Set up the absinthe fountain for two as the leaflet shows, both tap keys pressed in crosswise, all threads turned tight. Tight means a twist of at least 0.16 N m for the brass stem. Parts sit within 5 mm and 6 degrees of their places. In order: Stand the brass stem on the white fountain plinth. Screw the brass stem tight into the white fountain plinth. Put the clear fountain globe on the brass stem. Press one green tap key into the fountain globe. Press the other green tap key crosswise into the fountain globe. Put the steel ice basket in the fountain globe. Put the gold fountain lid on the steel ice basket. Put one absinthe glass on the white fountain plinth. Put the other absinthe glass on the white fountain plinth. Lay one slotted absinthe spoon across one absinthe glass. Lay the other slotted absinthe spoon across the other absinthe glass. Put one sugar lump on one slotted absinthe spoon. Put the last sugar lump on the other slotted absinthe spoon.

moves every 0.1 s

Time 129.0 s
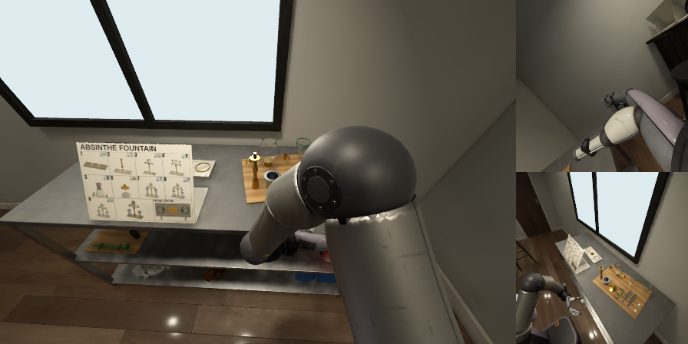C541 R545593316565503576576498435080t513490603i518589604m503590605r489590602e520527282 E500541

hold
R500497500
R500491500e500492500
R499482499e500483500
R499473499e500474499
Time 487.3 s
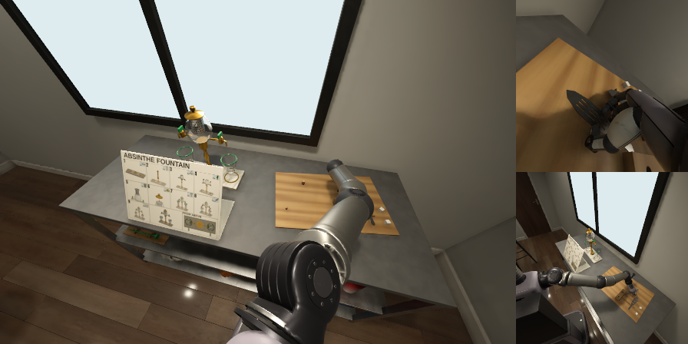C546 R606670379508599513589500454016t514519590i514559591m505537556r491535550e562598316 E439546

R497496500500494500500
R497490500500493500500
R496482501500493500500m500500501
R495475499500495500500t500502500
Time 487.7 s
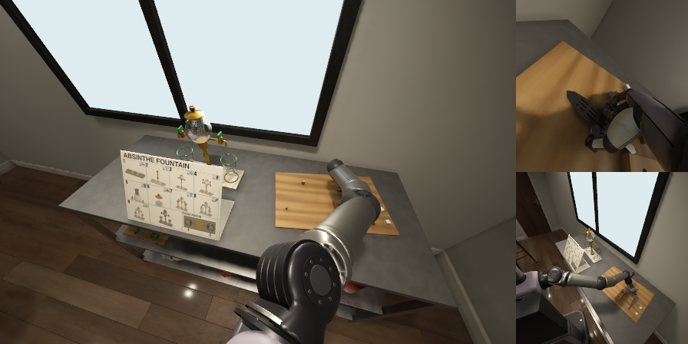C546 R605669379507599514591500458016t514519590i514559592m505537556r491535550e565596313 E439546

R493470496r500500501
R490469493
R489469490
R490476491
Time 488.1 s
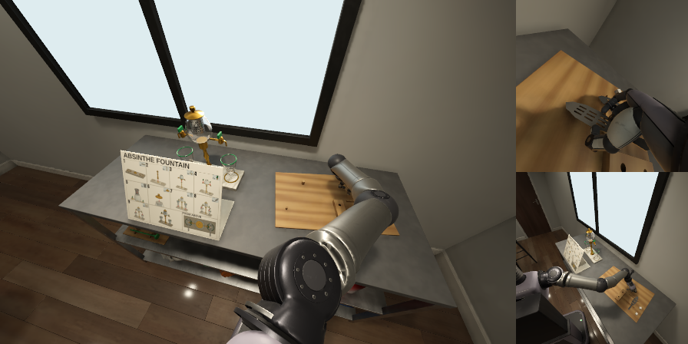C546 R603659377506599514592500462016t514519591i514558592m505537557r491535551e570591308 E439546

R493484494
hold
hold
hold
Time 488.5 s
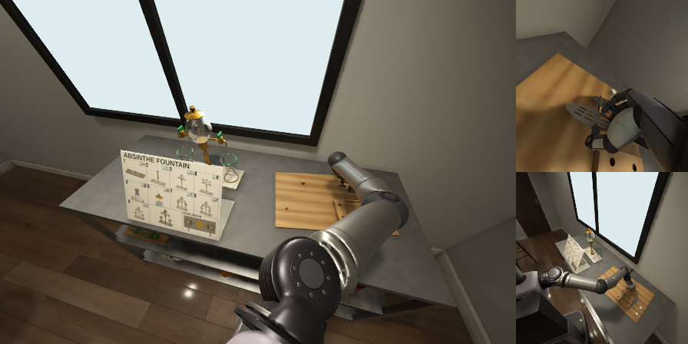C546 R602655376506599514592500462016t514519591i514558592m505537557r491535551e572589306 E439546

hold
R490497504501498500500
R481494509501496500500
R467489516502494499500
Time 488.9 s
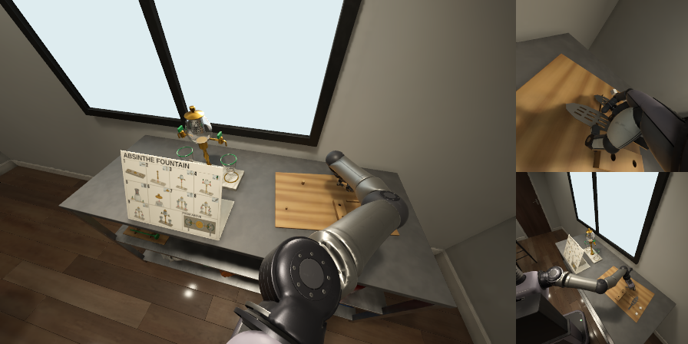C546 R598654378506599515593500464016t514519591i514558592m505537557r491535551e572589307 E439546

R458486519502492499500
R453484520503491499500
R452483519503490500500
R452482518503490500500
